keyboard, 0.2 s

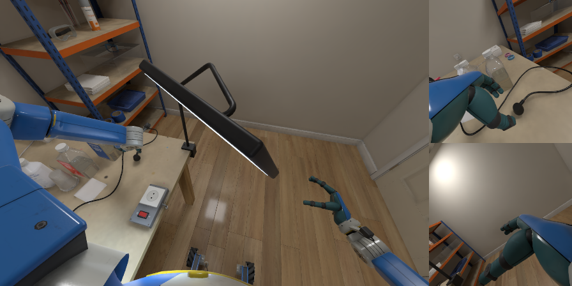R 373 578 275, -83 9 55, 55 -1 83, 96, tips 15 -12 123, 21 106 124, 4 106 125. L -397 580 483, -2 96 29, 98 8 -20, 58, tips 15 -11 125, 21 -83 126, 4 -83 125. Base. Camera 709, 0 74 67, 100 0 0

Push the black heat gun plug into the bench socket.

L> a14 f30 w9 k3 q1 j1 x1
